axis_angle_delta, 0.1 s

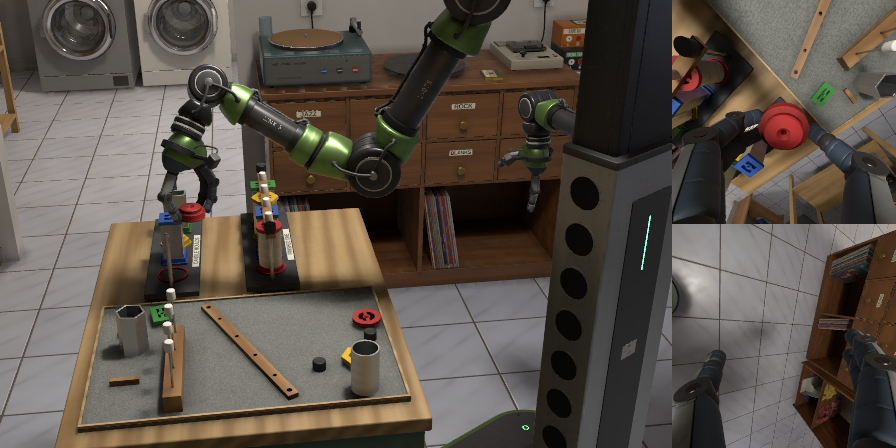R 384 -303 820, 50 -14 -86, 83 -22 51, 126, tips 0 -75 146, 12 74 147, -12 74 147. L 392 641 1024, -1 -1 -100, -20 98 -1, 46, tips 0 33 145, 12 -31 146, -12 -30 146. Base. Camera -963 1337 1717, 71 -55 -44, -62 -79 -1

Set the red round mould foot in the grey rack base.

right position: 0.0 0.0 0.0; index: 0.0 0.0 0.0; middle: 0.0 0.0 0.0
left position: 7.0 0.3 0.2; rotation: -0.02 -0.04 -1.00 16.0; gripper: 3.1; thumb: 0.0 -1.4 -0.3; index: 0.0 1.3 -0.3; middle: 0.0 1.3 -0.3
base: 0.0 0.0 0.0
